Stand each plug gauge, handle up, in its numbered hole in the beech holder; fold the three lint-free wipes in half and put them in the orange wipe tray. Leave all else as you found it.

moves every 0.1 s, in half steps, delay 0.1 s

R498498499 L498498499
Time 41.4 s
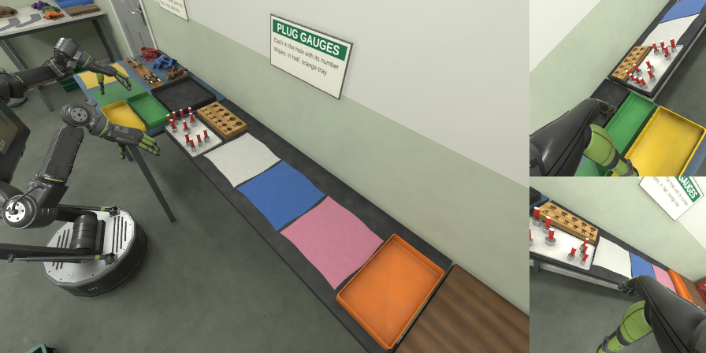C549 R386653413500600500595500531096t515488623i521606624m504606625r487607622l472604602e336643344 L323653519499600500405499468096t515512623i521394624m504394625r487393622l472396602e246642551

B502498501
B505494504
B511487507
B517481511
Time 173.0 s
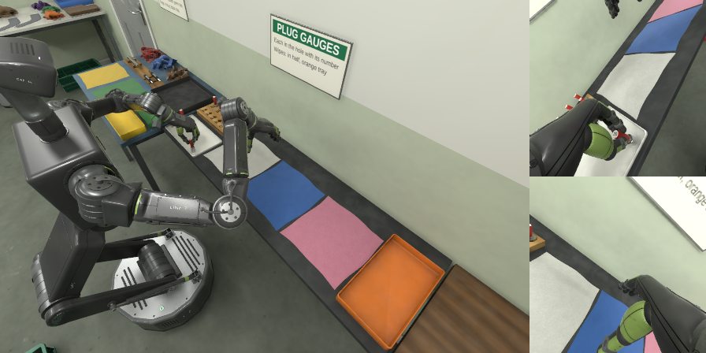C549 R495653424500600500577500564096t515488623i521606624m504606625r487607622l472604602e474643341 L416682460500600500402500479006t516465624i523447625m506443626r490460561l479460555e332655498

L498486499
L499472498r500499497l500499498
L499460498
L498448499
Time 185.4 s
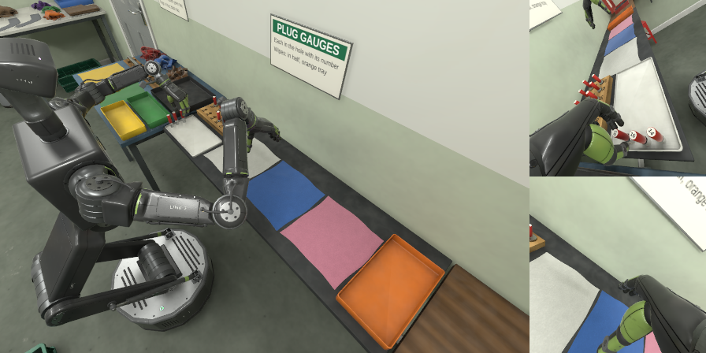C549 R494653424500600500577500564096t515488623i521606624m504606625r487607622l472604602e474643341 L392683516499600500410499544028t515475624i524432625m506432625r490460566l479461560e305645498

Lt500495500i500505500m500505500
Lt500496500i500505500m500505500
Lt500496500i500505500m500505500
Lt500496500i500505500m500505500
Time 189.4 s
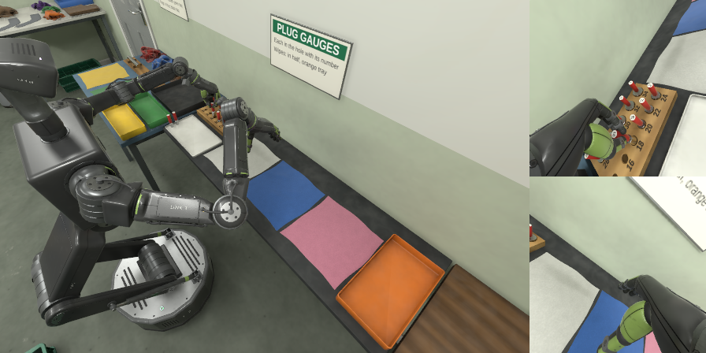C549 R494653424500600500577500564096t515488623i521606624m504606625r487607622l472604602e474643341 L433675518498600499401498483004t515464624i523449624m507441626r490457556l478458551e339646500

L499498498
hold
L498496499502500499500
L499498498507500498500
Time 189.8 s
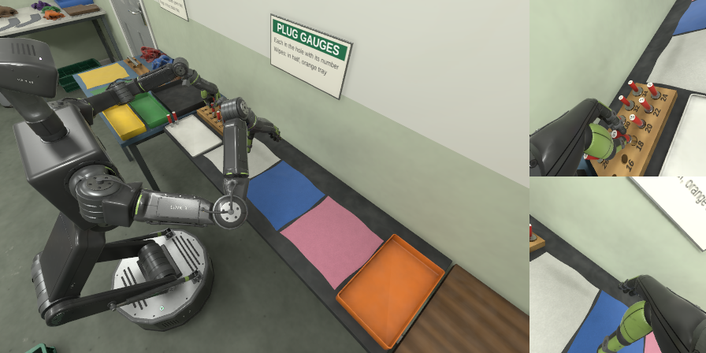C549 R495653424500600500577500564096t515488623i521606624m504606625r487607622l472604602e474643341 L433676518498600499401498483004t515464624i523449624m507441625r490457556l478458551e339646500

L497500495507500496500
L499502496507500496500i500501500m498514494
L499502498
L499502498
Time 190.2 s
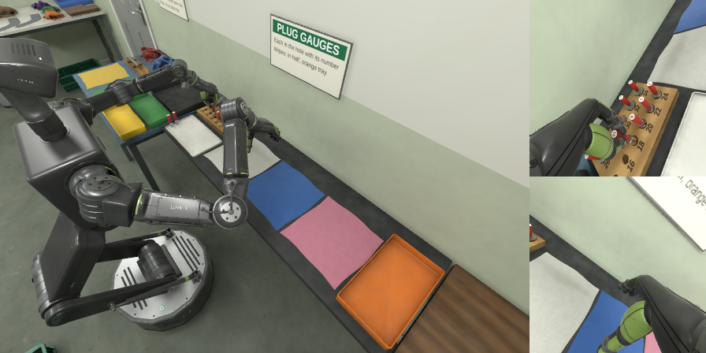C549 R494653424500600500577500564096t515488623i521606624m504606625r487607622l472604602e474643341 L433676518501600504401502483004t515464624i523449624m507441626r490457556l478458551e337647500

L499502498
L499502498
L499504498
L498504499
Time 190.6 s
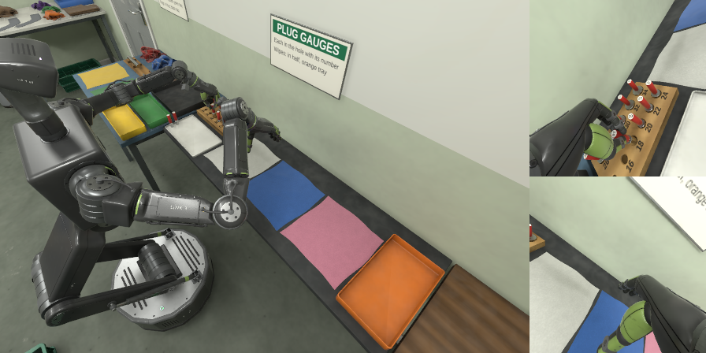C549 R495653424500600500577500564096t515488623i521606624m504606625r487607622l472604602e474643341 L433677518501600505401502483003t515463624i524449624m505441626r490457556l478458551e336647500

L498506499
L499508498
L499508498
L499508498
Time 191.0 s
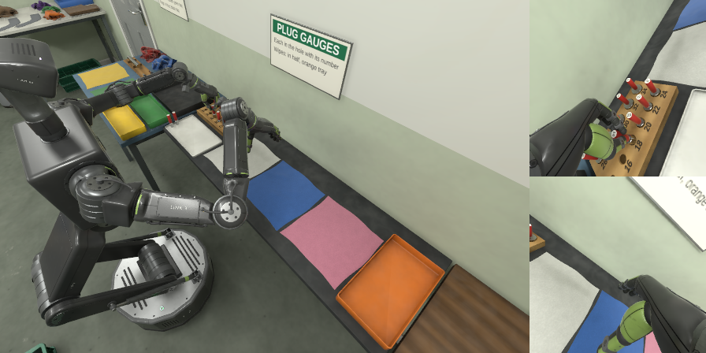C549 R495653424500600500577500564096t515488623i521606624m504606625r487607622l472604602e474643341 L433679518501600505401502483003t515463624i523449624m505441626r490457556l478458551e336648500

L498508499
L498506499i499500500m500514492
L499506498
L501504498
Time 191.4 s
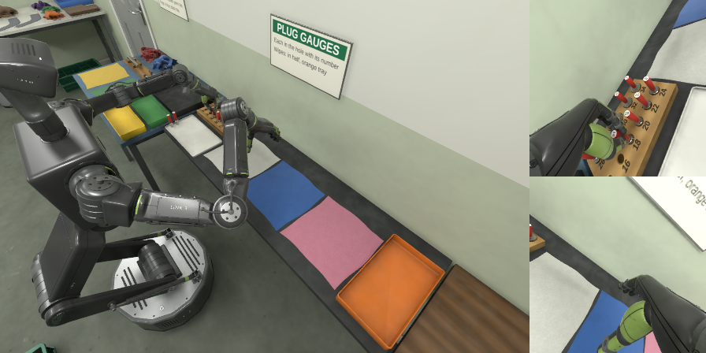C549 R494653424500600500577500564096t515488623i521606624m504606625r487607622l472604602e474643341 L433681518501600505401502483003t515463624i523449624m505441626r490457556l478458551e336649500

L501502498
L498504499502500501500
hold
L498498499500500500500t498486496m500513494
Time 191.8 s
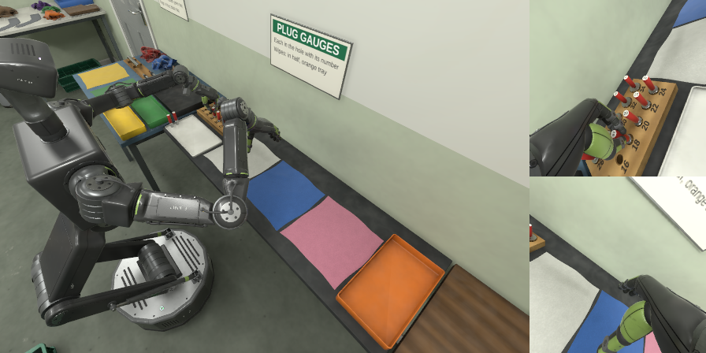C549 R494653424500600500577500564096t515488623i521606624m504606625r487607622l472604602e474643341 L434682518501600505401502483003t515463624i523449624m505441625r490457556l478458551e336649500

hold
hold
Lt498486495m499515493
hold
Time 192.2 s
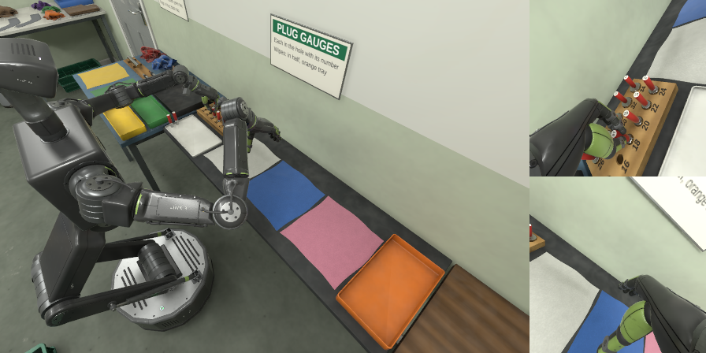C549 R495653424500600500577500564096t515488623i521606624m504606625r487607622l472604602e474643341 L434682518501600505401502483004t515463624i523449624m506441626r490457556l478458551e336649500

hold
Lt499492497m501508496
Lt500499500m501501500
Lt500502500i500498500m501498500
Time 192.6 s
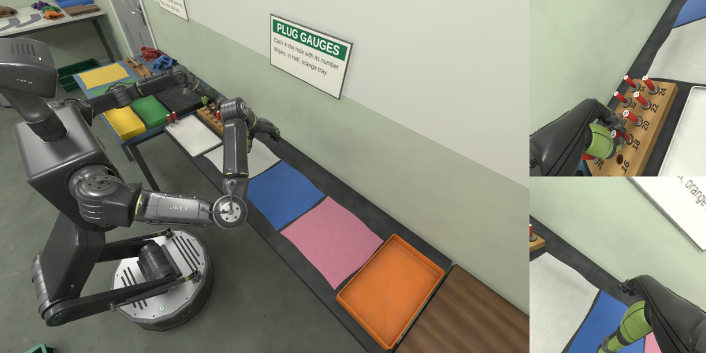C549 R494653424500600500577500564096t515488623i521606624m504606625r487607622l472604602e474643341 L434682518501600505401502483004t515463624i523449624m505441626r490457556l478458551e336649500

Lt500504500i500496500m500496500
Lt500509500i500487501m500491500r500501502l500501501
Lt500511500i501483501m500490499r500502504l500501504
Lt500507500i501488501m501495500r500503505l501502506
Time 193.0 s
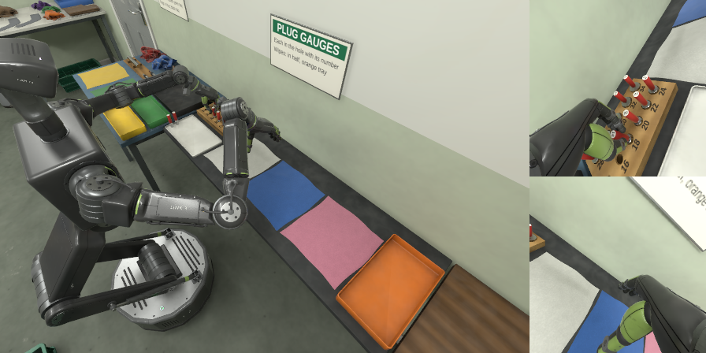C549 R495653424500600500577500564096t515488623i521606624m504606625r487607622l472604602e474643341 L434682518501600505401502483013t515468624i523444624m505436626r490457556l478458551e336649500

Lt500502500m501500499r500501506l500500504
Ll500500502
Lm500501500r500500504l500500502
Lr500500502
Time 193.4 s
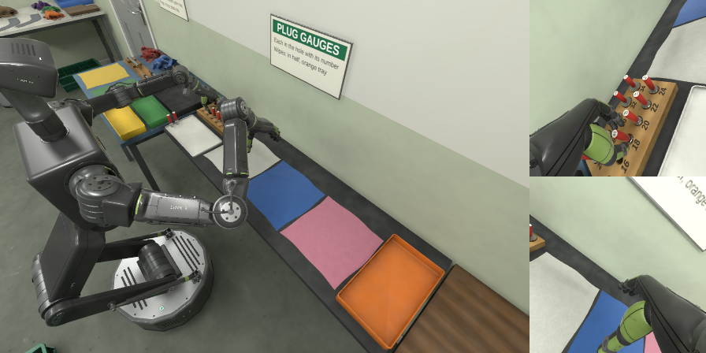C549 R494653424500600500577500564096t515488623i521606624m504606625r487607622l472604602e474643341 L433682518501600505401502483028t515474624i524432625m506432625r490459563l478460556e336649500

Lr500500502
Ll500500501
hold
Ll501500501
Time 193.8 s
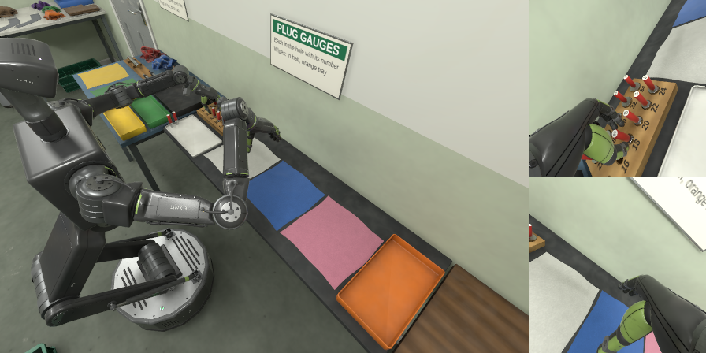C549 R494653424500600500577500564096t515488623i521606624m504606625r487607622l472604602e474643341 L433682518501600505401502483027t515474624i524432625m506432625r490459565l478460558e336649500

hold
hold
L499490498l500501501
L499480498
L499466498
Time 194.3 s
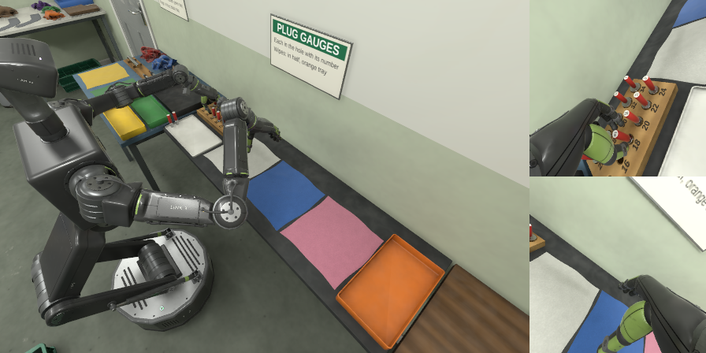C549 R494653424500600500577500564096t515488623i521606624m504606625r487607622l472604602e474643341 L433681518501600505401502483027t515474624i524432625m506432625r490459566l479461559e336649500

L499456498500502500500
L496444499500506500500
L490438497499512502500
L469448494499520502500
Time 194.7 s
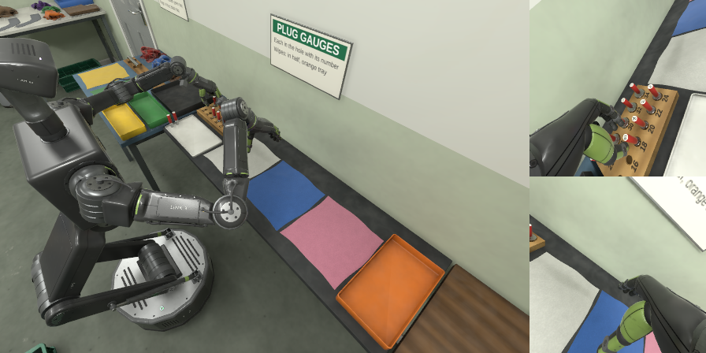C549 R495653424500600500577500564096t515488623i521606624m504606625r487607622l472604602e474643341 L433671518501600505401502487027t515474624i524432625m506432625r490459566l478461560e337646501

L446464492498524501500
L432480491498526501500
L428492490498526501500
L426496489498526501500
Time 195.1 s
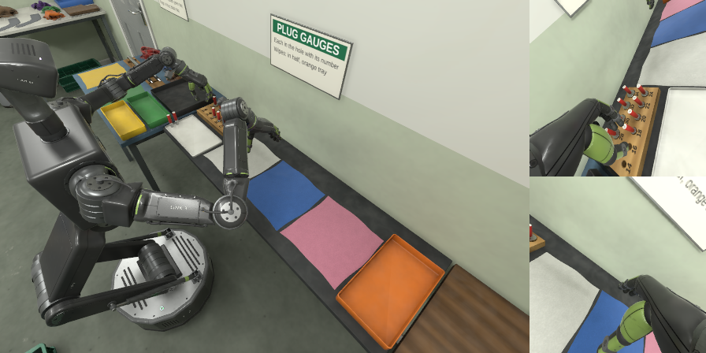C549 R494653424500600500577500564096t515488623i521606624m504606625r487607622l472604602e474643341 L421664516501600504400501505027t515474624i524432625m506432625r490459566l478461560e330643502

L426498489498528501500
L428498490497528503500
L428498490497526503500
L429498488498526501500
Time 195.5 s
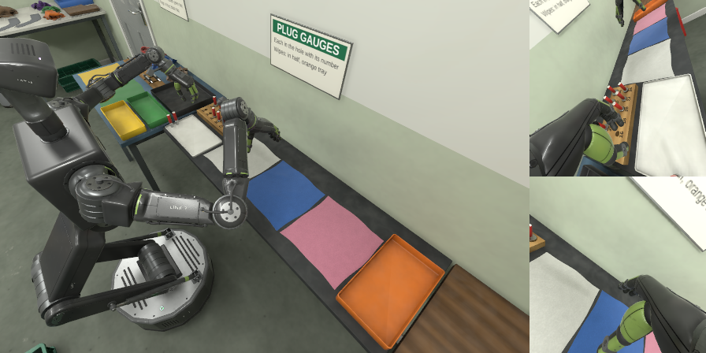C549 R494653424500600500577500564096t515488623i521606624m504606625r487607622l472604602e474643341 L405664514500600502403499526027t515474624i524432625m506432625r490459566l478461560e317642502

L429498488498526501500
L433502489499522502500
L438510490499516502500e449484489
L456522493e457486489
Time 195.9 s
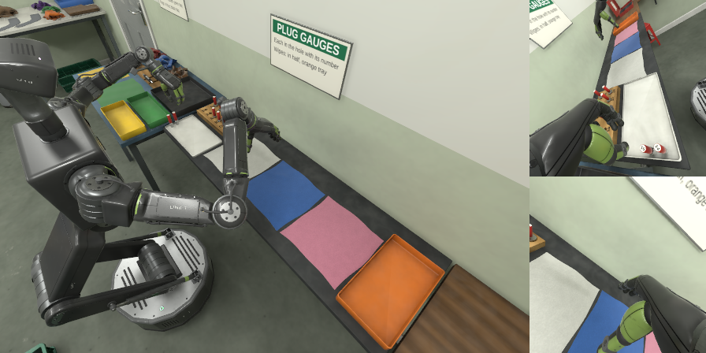C549 R494653424500600500577500564096t515488623i521606624m504606625r487607622l472604602e474643341 L390665512499600501409499542027t515474624i524432625m506432625r490459566l478461560e305640500

L474532495
L488528497
L497518497
L501508498
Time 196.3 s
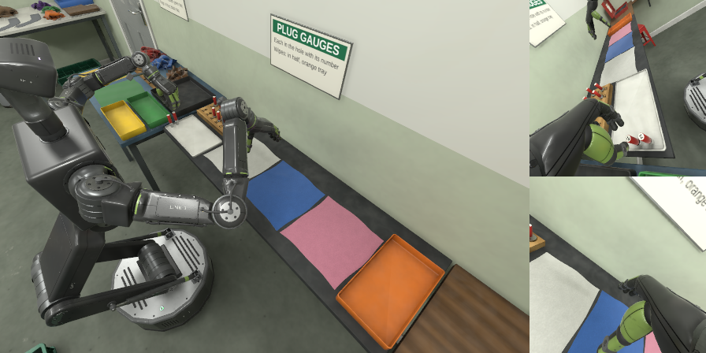C549 R494653424500600500577500564096t515488623i521606624m504606625r487607622l472604602e474643341 L385671511499600500410499544027t515474624i524432625m506432625r490459566l478461560e297638497

hold
hold
hold
L499500498
L499506498
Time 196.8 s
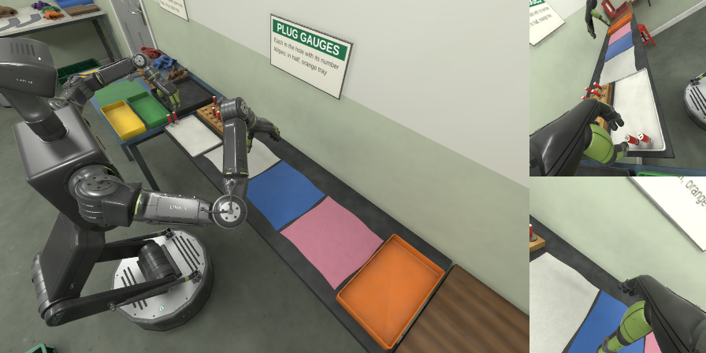C549 R494653424500600500577500564096t515488623i521606624m504606625r487607622l472604602e474643341 L385672511499600500410499544027t515474624i524432625m506432625r490459566l478461560e297639497

L499512498
L499514498
L499516498
L499518498
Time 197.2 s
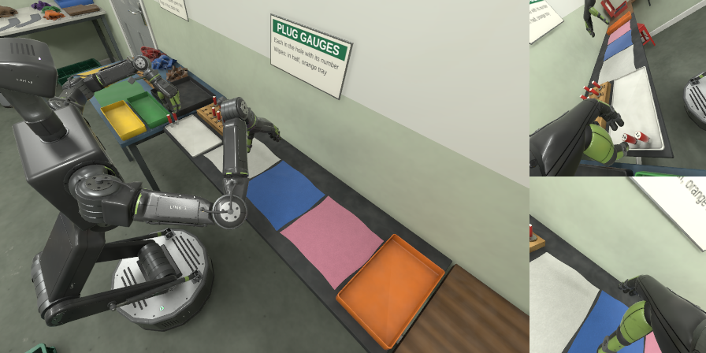C549 R494653424500600500577500564096t515488623i521606624m504606625r487607622l472604602e474643341 L385675511499600500410499544027t515474624i524432625m506432625r490459566l478461560e297639497

L499518498
L498518499499500502500
L498518499
L501516498
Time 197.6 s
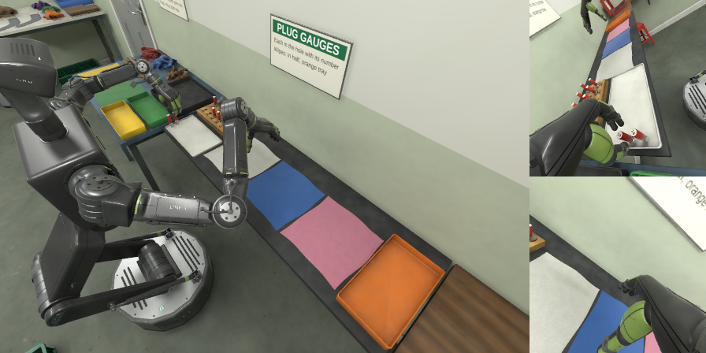C549 R494653424500600500577500564096t515488623i521606624m504606625r487607622l472604602e474643341 L384680511498600500410498544027t515474624i524432625m506432625r490459566l478461560e296640497

L501512498
L499508498
hold
hold
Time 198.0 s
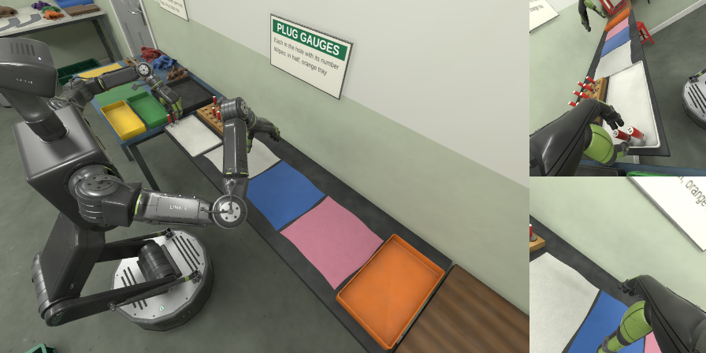C549 R494653424500600500577500564096t515488623i521606624m504606625r487607622l472604602e474643341 L384683511498600500410498544027t515474624i524432625m506432625r490459566l478461560e296641496

hold
Lt500495500i500505500m500505500
hold
Lt500495500i500505500m500505500
Lt500496500i500505500m500505500
Lt500496500i500505500m500505500
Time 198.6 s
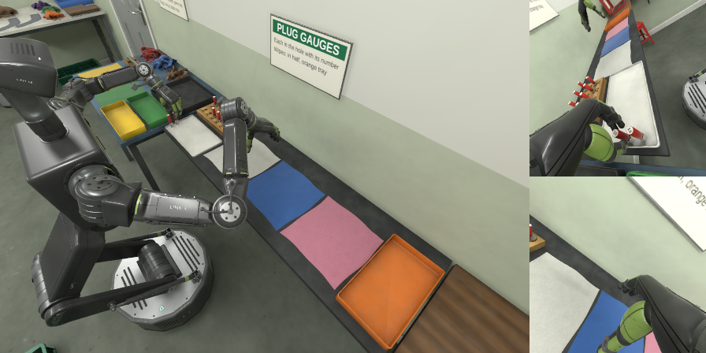C549 R494653424500600500577500564096t515488623i521606624m504606625r487607622l472604602e474643341 L384683511498600500410498544018t515470624i524437625m506436625r490459566l478461560e296641496

Lt500496500i500505500m500505500
Lt500496500i500506500m500506500
Lt500500499i500506500m500501500
Li500506500m500500499
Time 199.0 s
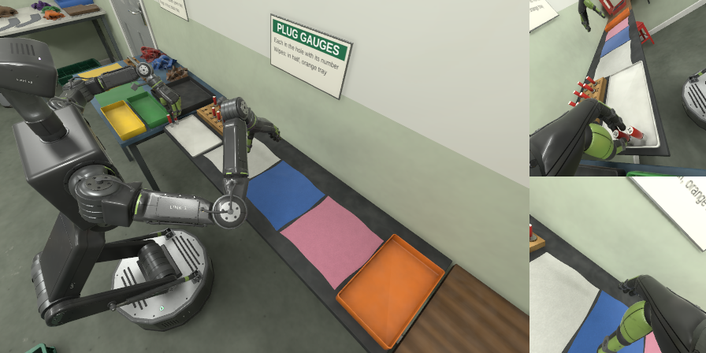C549 R494653424500600500577500564096t515488623i521606624m504606625r487607622l472604602e474643341 L384683511498600500410498544009t515466625i524443626m506441626r490459566l478461560e296641496

Lt500496499i500501499m500503498
Lt501490498i499502499m500506498r500500499l500500499
Lt501488497i499502498m500507498r500500497l501500497
hold
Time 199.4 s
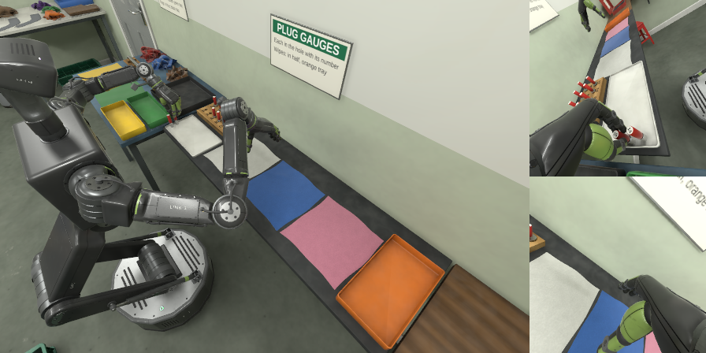C549 R494653424500600500577500564096t515488623i521606624m504606625r487607622l472604602e474643341 L384683511498600500410498544007t515466624i524446625m506442626r490459566l478461559e296641496

Lr500500497l501499497
Li499503499m499507497r500500497l501499497
hold
Lt500491498r500500497l500500498
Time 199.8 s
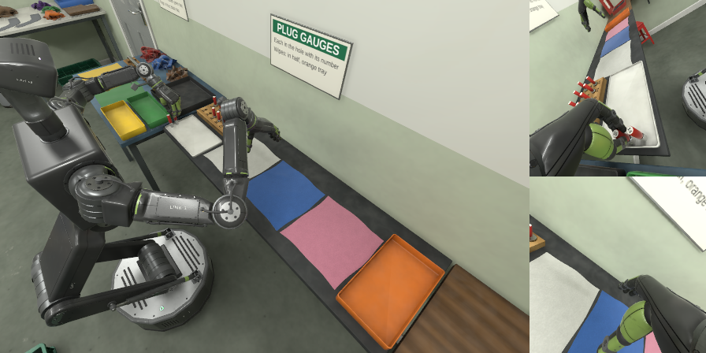C549 R494653424500600500577500564096t515488623i521606624m504606625r487607622l472604602e474643341 L384683511498600500410498544006t516465624i524446625m507442626r490460562l479460556e296641496

L501494498l500500498
L501488498r500499497l500500498
L501474498
L499460496
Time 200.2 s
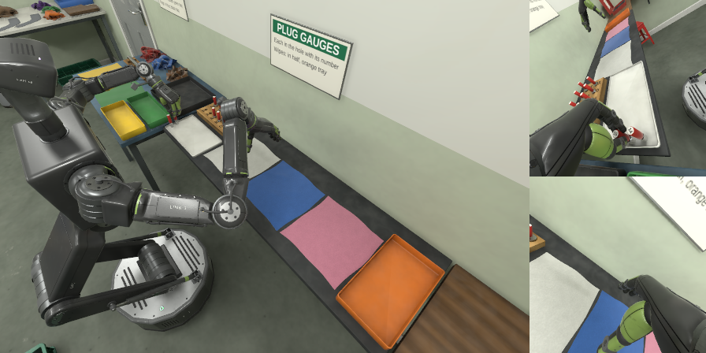C549 R494653424500600500577500564096t515488623i521606624m504606625r487607622l472604602e474643341 L384682511498600500410498544006t516465625i524446625m506442626r490460559l479460553e296641496

L499448496t499491497r500499498l500499499
L499438498t499490497i499504499m500508497
L504430499500496500500t499488496
L510428501500488500500t500487496i499505498m500509496r499499499l500499499
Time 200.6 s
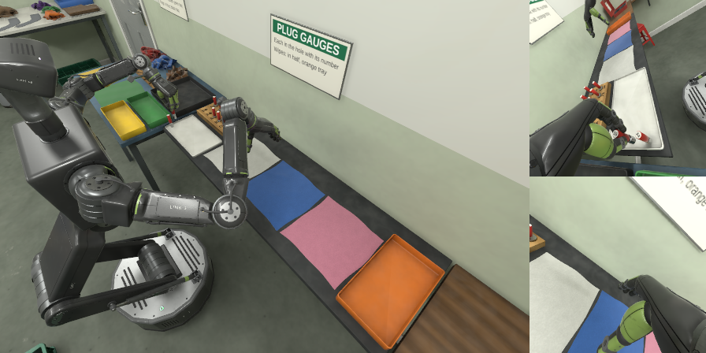C549 R494653424500600500577500564096t515488623i521606624m504606625r487607622l472604602e474643341 L384671511498600500410498544006t515465625i524446625m506442626r490458557l479459552e298639497

L527438507500480500500
L548458515500474500500i499504498
L563478521500474500500r500499500
L571492523501474498500
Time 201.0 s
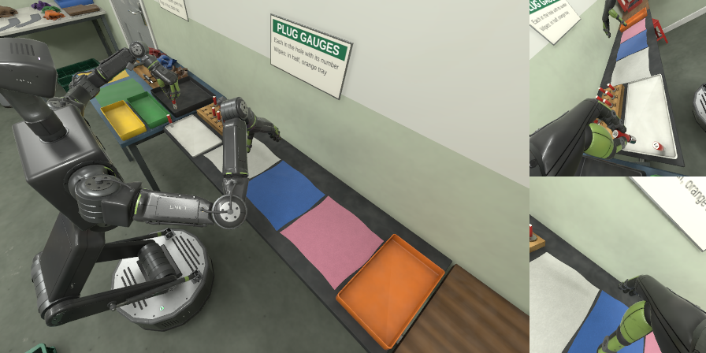C549 R494653424500600500577500564096t515488623i521606624m504606625r487607622l472604602e474643341 L391659514498600500405499531005t515465625i524447625m506442626r490457556l478458551e305638500

L571496523501472498500
L571498523501472498500e560498509
L571498523502474499500
L569496522502474501500
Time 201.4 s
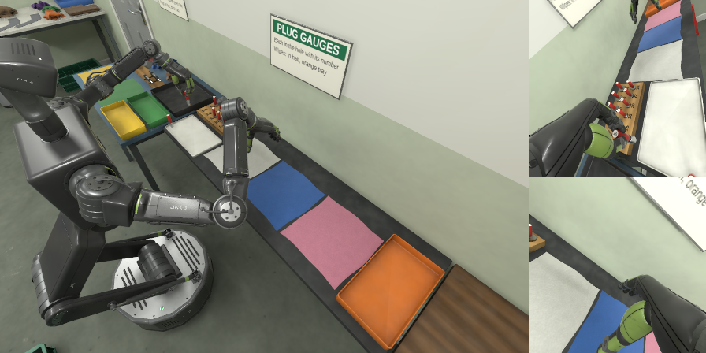C549 R494653424500600500577500564096t515488623i521606624m504606625r487607622l472604602e474643341 L407658519499600499401499510005t515465625i523447625m506442626r490457556l478458551e318639502

L568502524501474498500
L566516523501474498500
L551532517502478501500
L529548509502486501500
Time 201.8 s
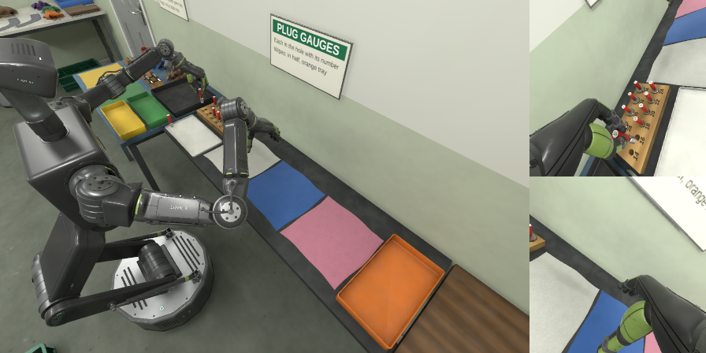C549 R495653424500600500577500564096t515488623i521606624m504606625r487607622l472604602e474643341 L422660525499600499400499491005t515465625i523447625m506442626r490457556l478458551e332639503

L512556503502492499500
L502552501t499489496i499502499
L498538499t499491497m499508496
L496524499
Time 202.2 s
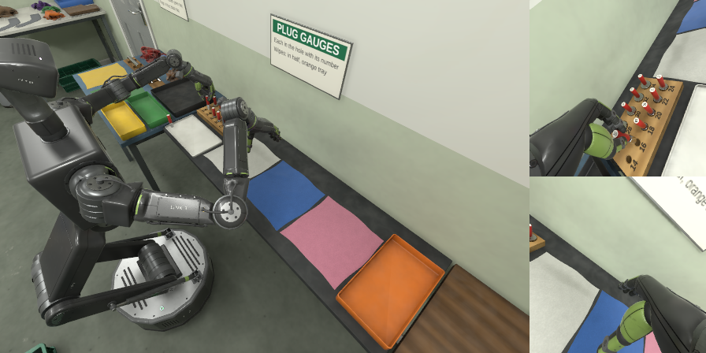C549 R494653424500600500577500564096t515488623i521606624m504606625r487607622l472604602e474643341 L426671526499600500401499483006t515465624i523446625m506442626r490457556l478458551e334644501

L499512498
Li500502500
hold
hold
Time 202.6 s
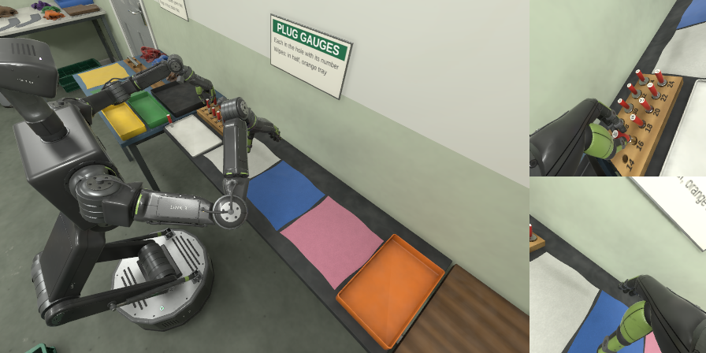C549 R494653424500600500577500564096t515488623i521606624m504606625r487607622l472604602e474643341 L426675526499600500401499483006t515465624i523446625m506442626r490457556l478458551e333646501

L499498498
hold
L499500498502500501500
L501500498
L501502498
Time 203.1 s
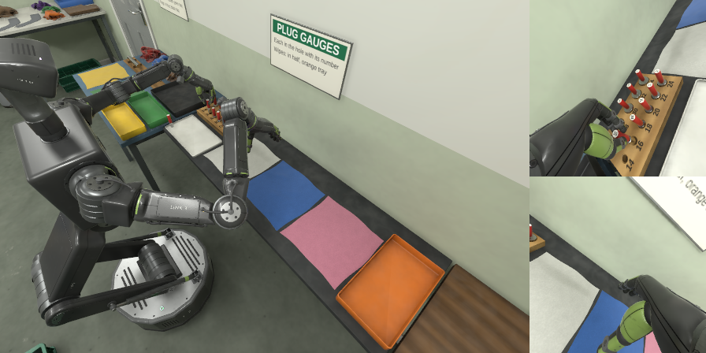C549 R494653424500600500577500564096t515488623i521606624m504606625r487607622l472604602e474643341 L426676526499600501401499483006t515465624i524446625m506442626r490457556l478458551e333646501

hold
L499502498
L499502498
L498502499
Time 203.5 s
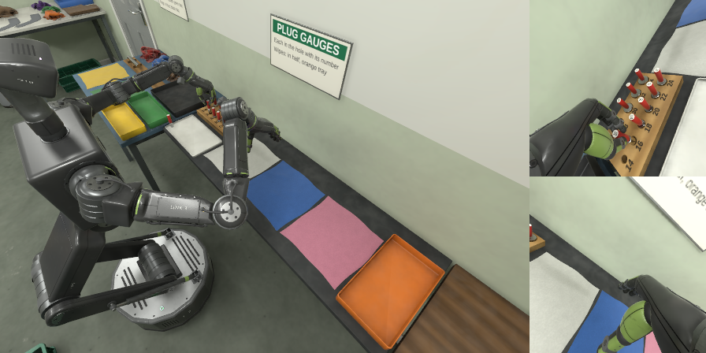C549 R494653424500600500577500564096t515488623i521606624m504606625r487607622l472604602e474643341 L426677526499600501401499484006t515465624i524446625m506442626r490457556l478458551e333646501

L498504499
L499506498
L499508498
L499508498
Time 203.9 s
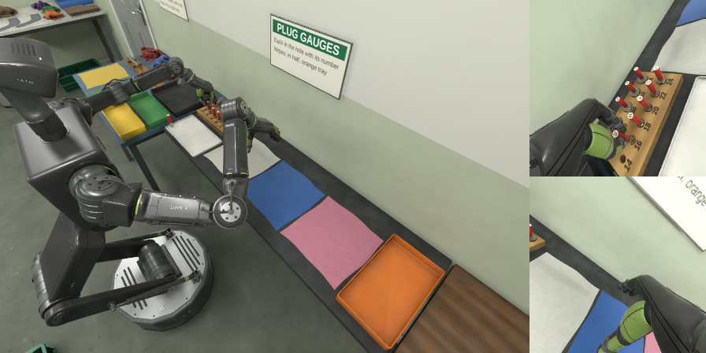C549 R494653424500600500577500564096t515488623i521606624m504606625r487607622l472604602e474643341 L426678526499600501401499483006t515465624i524446625m506442626r490457556l478458551e333647501

L498508499
L498506499
L499506498
L499504498
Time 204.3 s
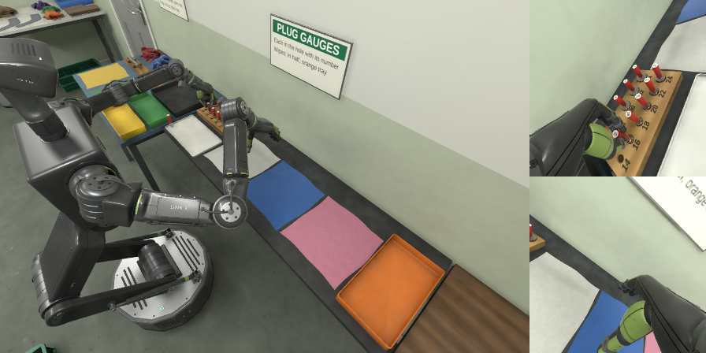C549 R494653424500600500577500564096t515488623i521606624m504606625r487607622l472604602e474643341 L426680526499600501401499484006t515465624i524446625m506442626r490457556l478458551e333648500

L499504498
L501502498
L501502498
L499502498
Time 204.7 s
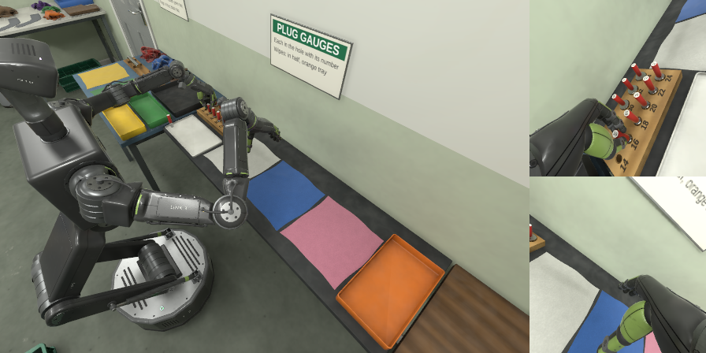C549 R494653424500600500577500564096t515488623i521606624m504606625r487607622l472604602e474643341 L426682526499600501401499483006t515465624i524446625m506442626r490457556l478458551e333648500

Lt498491497m500507497
L498502499t498489497
Lt498488496i499503498m500508496
L499498498t499487495m500509496
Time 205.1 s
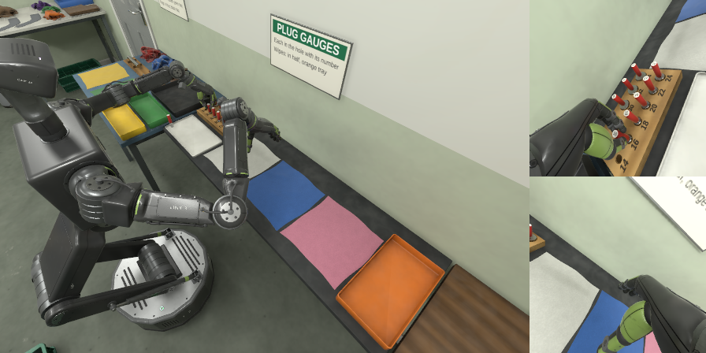C549 R494653424500600500577500564096t515488623i521606624m504606625r487607622l472604602e474643341 L426682526499600501401499483006t515465624i524446625m506442626r490457556l478458551e333648500

Lt499487496
hold
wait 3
Lt499489497m500508497
Lt499496499i500501500m500503499
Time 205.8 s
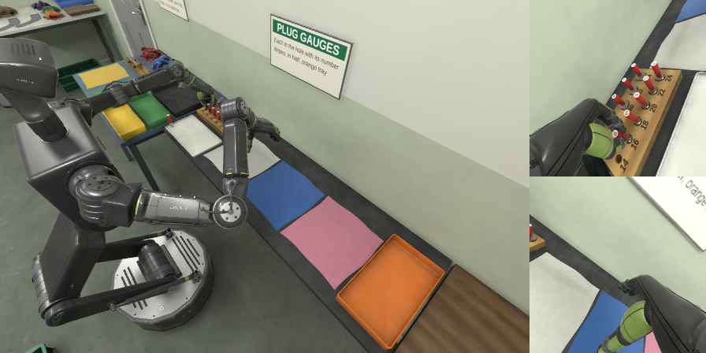C549 R494653424500600500577500564096t515488623i521606624m504606625r487607622l472604602e474643341 L426682526499600501401499484005t515464624i523447624m506442626r490457556l478458551e333648500

Lt500501500i500499500m500499500
Lt500503500i500497500m500497500
Lt500505500i500495500m500496500
Lt500510499i501487500m500490499r500502503l500501503
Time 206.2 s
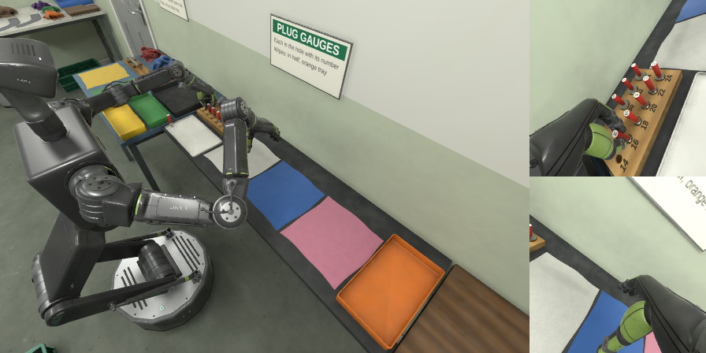C549 R494653424500600500577500564096t515488623i521606624m504606625r487607622l472604602e474643341 L426682526499600501401499483009t515466625i523445625m506440626r490457556l478458551e333648500

Lt500507499i500489500m500492499r500501503
Lt500504500i500492501m500496500r500502507l501502506
Lr500500504l500501504
Lm500501500r500501503l500500503
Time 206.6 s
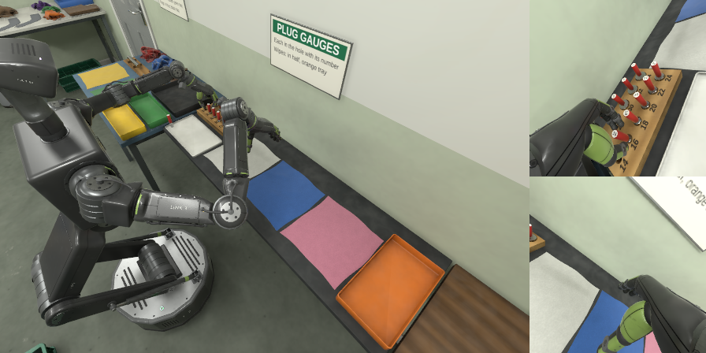C549 R494653424500600500577500564096t515488623i521606624m504606625r487607622l472604602e474643341 L426682526499600501401499484027t514474624i524433625m506431625r490458560l478460554e333648500

Lr500500502l500500502
Lr500500502
Lr500500502
Lr500500502l501500501
hold
Lr500501501
L498492499r500501501l500501501
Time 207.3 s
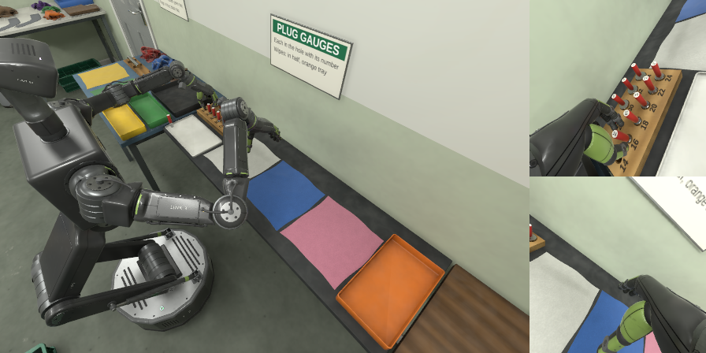C549 R494653424500600500577500564096t515488623i521606624m504606625r487607622l472604602e474643341 L426682526499600501401499484027t515474624i524433626m506432625r490459565l479460559e333648500

L499482498
L499468498
L499456498
L497444497
